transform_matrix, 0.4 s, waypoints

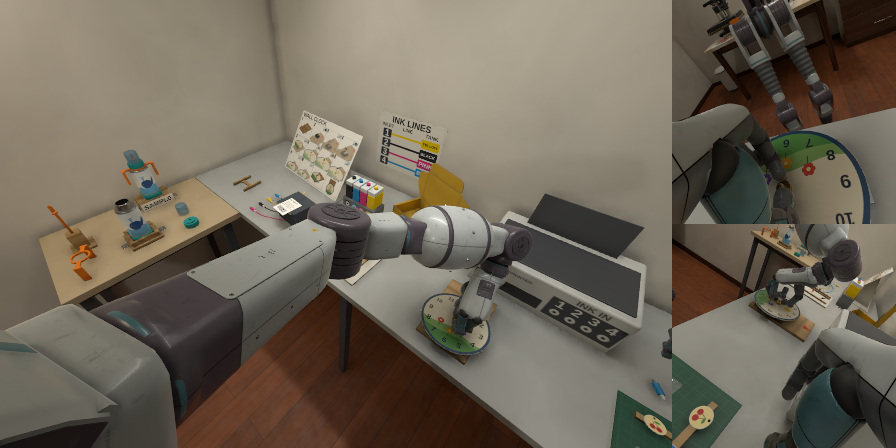R 654 -558 137, -11 4 -99, 18 98 2, 27, tips 22 25 153, 22 90 155, 9 54 93. L 625 -122 38, 0 10 -99, 100 0 0, 3, tips 25 -41 133, 27 -72 136, 9 -56 79. Base. Camera 150 33 718, 69 29 -66, 39 -92 0
right matrix: -0.978 0.177 -0.112 0.654 0.174 0.984 0.036 -0.558 0.117 0.016 -0.993 0.137; gripper: 0.027; thumb: 0.022 0.025 0.153; index: 0.022 0.090 0.155; middle: 0.009 0.054 0.093
left matrix: -0.004 1.000 -0.003 0.625 0.995 0.005 0.104 -0.122 0.104 -0.003 -0.995 0.038; gripper: 0.003; thumb: 0.025 -0.041 0.133; index: 0.027 -0.072 0.136; middle: 0.009 -0.056 0.079
base: 0.000 0.000 0.000

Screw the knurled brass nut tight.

right matrix: -0.978 0.177 -0.113 0.654 0.174 0.984 0.036 -0.558 0.117 0.016 -0.993 0.137
left matrix: 0.339 0.940 0.039 0.624 0.933 -0.341 0.114 -0.123 0.121 -0.002 -0.993 0.038; gripper: 0.000; thumb: 0.024 -0.049 0.130; index: 0.028 -0.065 0.132
